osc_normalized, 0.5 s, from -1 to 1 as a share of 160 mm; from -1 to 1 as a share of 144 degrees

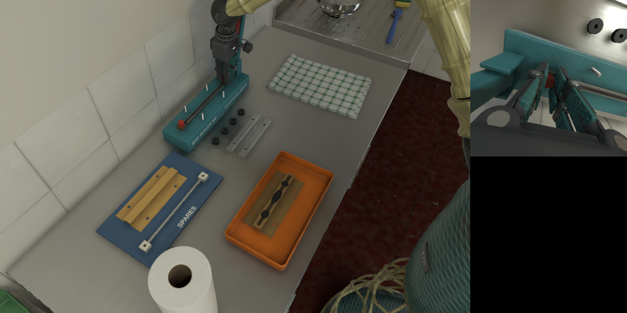R 771 -543 87, 4 -1 -100, 31 95 0, 13. Base. Camera 520 365 832, 15 -60 -78, -97 -23 -1

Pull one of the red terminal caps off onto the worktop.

[-0.018, 0.006, 0.032, -0.024, -0.067, -0.001, 1.00, 0.000, 0.000, 0.000]
